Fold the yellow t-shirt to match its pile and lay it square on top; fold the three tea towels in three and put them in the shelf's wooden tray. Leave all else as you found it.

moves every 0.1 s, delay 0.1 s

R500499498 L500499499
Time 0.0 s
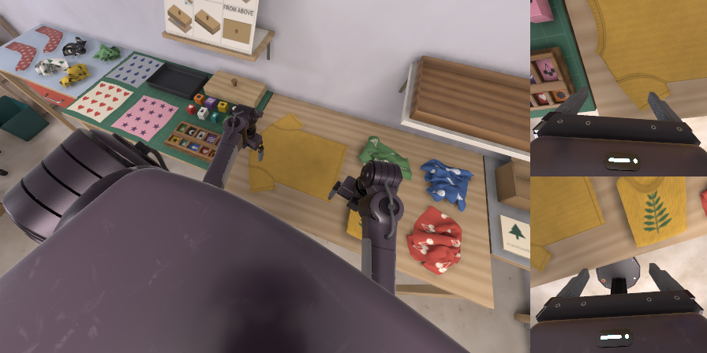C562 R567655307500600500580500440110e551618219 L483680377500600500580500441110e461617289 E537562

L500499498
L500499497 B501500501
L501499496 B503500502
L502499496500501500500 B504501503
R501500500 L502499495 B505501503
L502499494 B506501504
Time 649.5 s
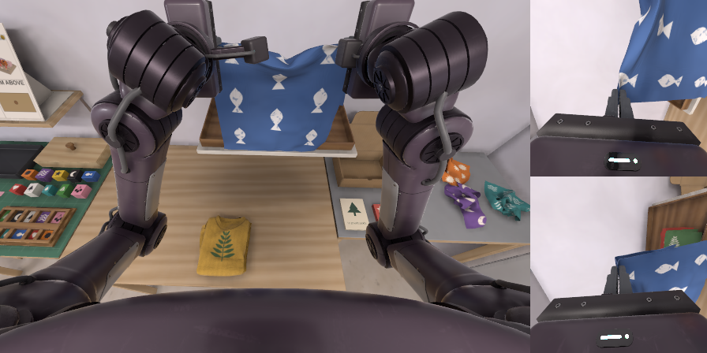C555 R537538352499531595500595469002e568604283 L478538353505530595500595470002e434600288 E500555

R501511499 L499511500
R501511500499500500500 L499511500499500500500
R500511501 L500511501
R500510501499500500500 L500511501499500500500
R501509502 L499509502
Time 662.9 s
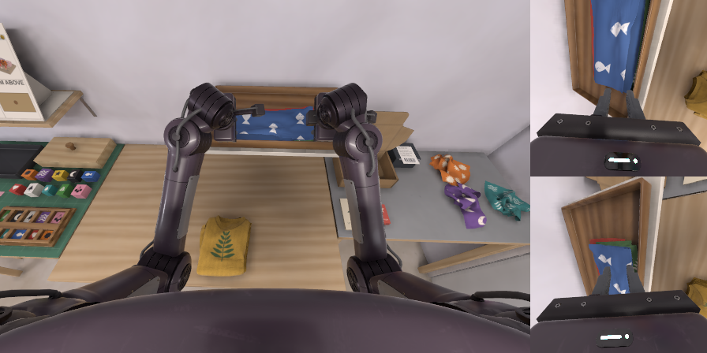C555 R537599369499578563500563422029e558614268 L477600368505578563501563422028e447613270 E500555

R499487488502500500500 L500487488502500500500
R499487488502500500500 L500487488502500500500
R500488489502500500500 L500487489502500500500
R500489490 L500489489502500500500
R500489490501500500500 L500490490
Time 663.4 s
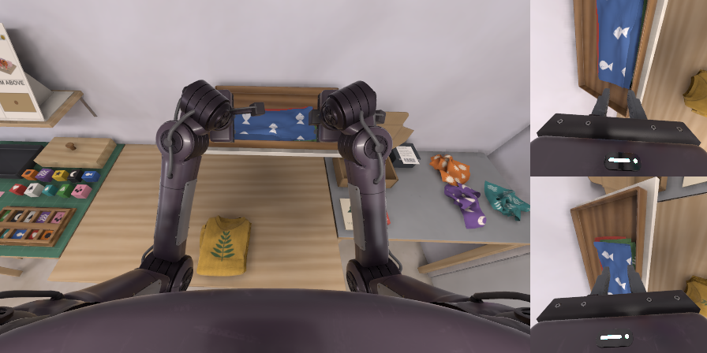C555 R537593363499575566501566425032e558615266 L477593363504575566501566425032e448614268 E500555

R500490491501500500503 L500491491501500500503
R500495494501500500500
L500498498
hold
hold
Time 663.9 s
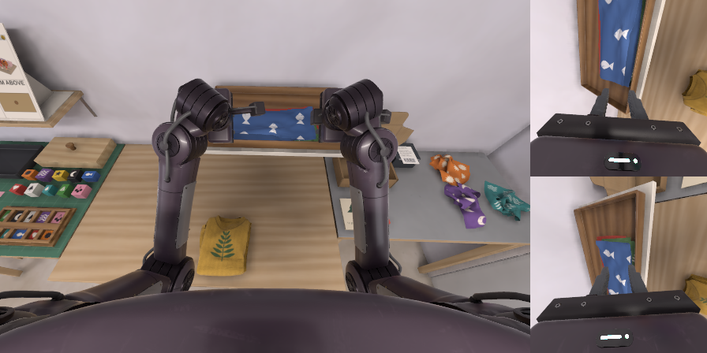C555 R537590361499574567500567426035e557615266 L477590360505574567501567426035e449614268 E500555

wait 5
L500499498
hold
R500499498
hold
hold
R502500495500500500505 L497500495500500500505
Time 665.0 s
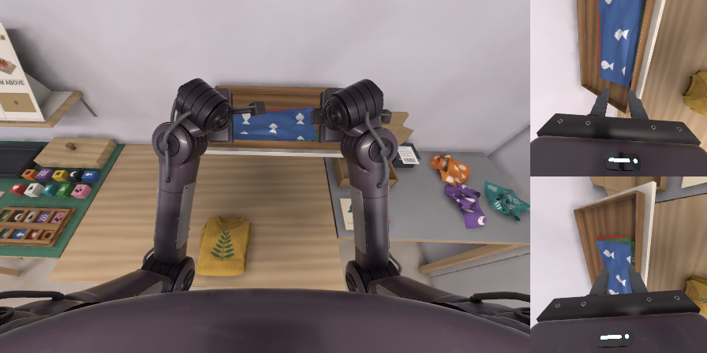C555 R537590361499574567501567426035e557615266 L477590360505574567501567426035e449614268 E500555

R503500492499500500512 L494500491500500500512
R504500489 L492500489
R505500487500500500520 L491501488499500500514
R506502487499500500500 L491502487
R506503487499500500510 L491503486499500500509
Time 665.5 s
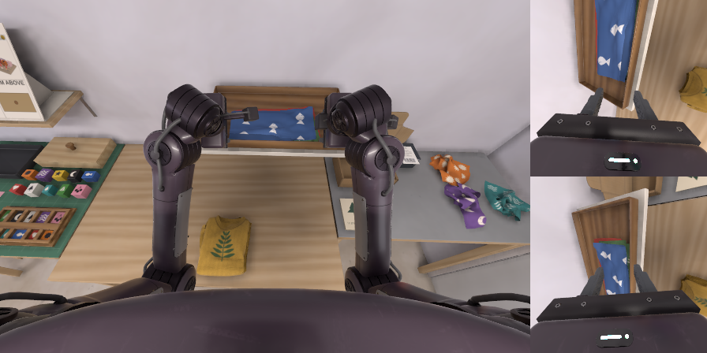C555 R540590356499575566501566425055e557617263 L473591355505575566501566425055e450616264 E500555

R507505486499500500500 L489504486499500500500
R507505485499500500510 L488505486499500500510
R508506485499500500500 L488507486499500500500
R509507485499500499507 L488507485499500500507
R509509485498500500500 L487509485498500500500
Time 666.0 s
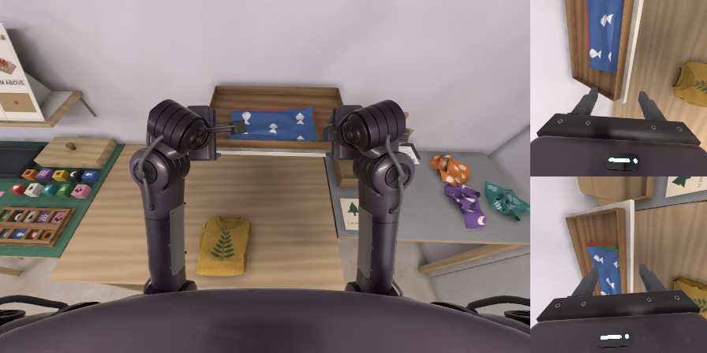C555 R544594349499576565501565424081e555619255 L467594348505576565501565424080e452618256 E500555

R509511486498500500507 L487511486498500500508
R509515487498500500500 L486515486498500500500
R509519486498500500507 L487518486498500500506
R510521486498500500500 L487521487497499500500
R510523487497500500506 L487523487498499500506
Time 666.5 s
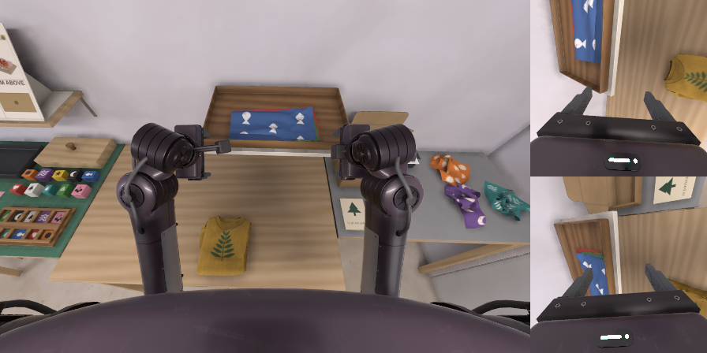C555 R549602342499579562501562421096e554621244 L460602341505578562501562421095e455620244 E500555

R509524489 L487525488498500500500
R508525490498500500505e497500477 L488525489498500501505
R509524490e497499479 L489524490498500501500
R508522491499500500503e497498481 L490523491498500500504
R507520492499500499500e498497484 L491521492
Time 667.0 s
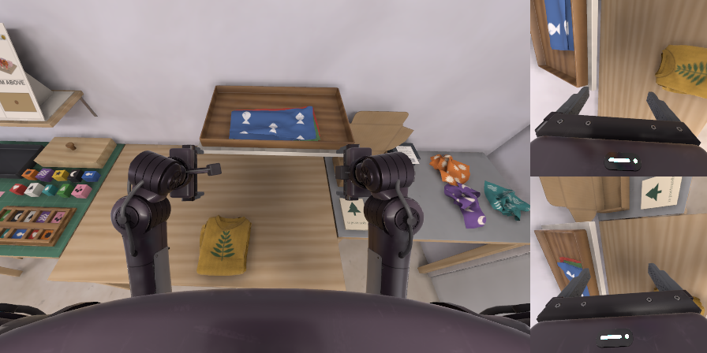C555 R554616337499581559501559419110e552621230 L454616336504581558501559419110e454620231 E500555

R505517493499500499500e499497488 L493517493499500500500
R503510495499501500500e500499494 L496510496
R501503498e500500499
Re500500501
L500499499
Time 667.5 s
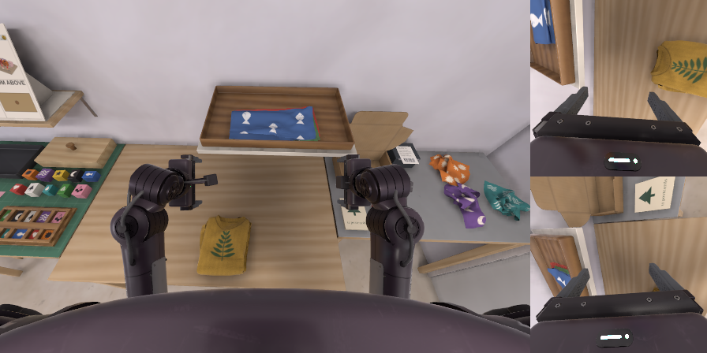C555 R556622335500582558501558418110e551620225 L451622334505582557501557418110e455620225 E500555

hold
hold
hold
hold
R500500499
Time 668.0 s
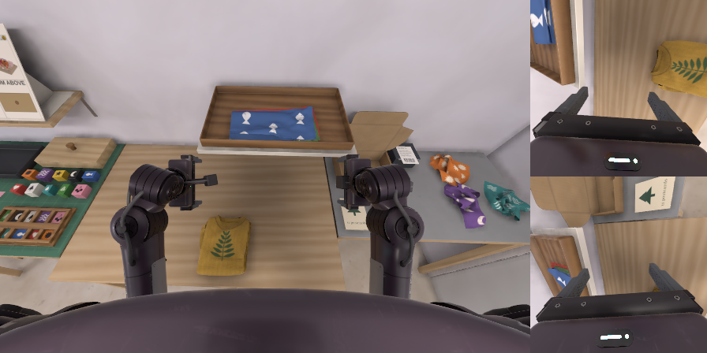C555 R556622335500582557500557418110e551620225 L451622334505582557501557418110e454620224 E500555

hold
hold
hold
hold
hold
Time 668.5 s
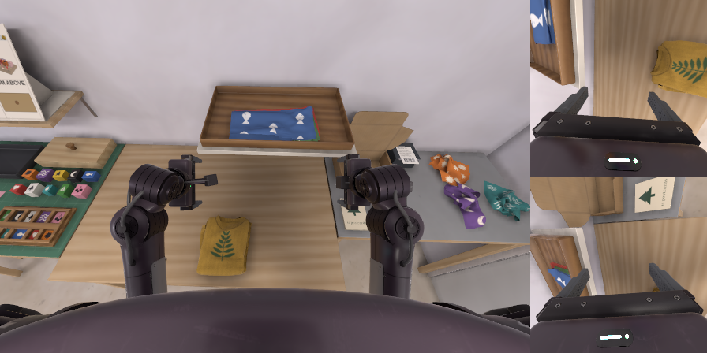C555 R556622335500582557500557418110e551620224 L451622334505582557501557418110e454620224 E500555

done
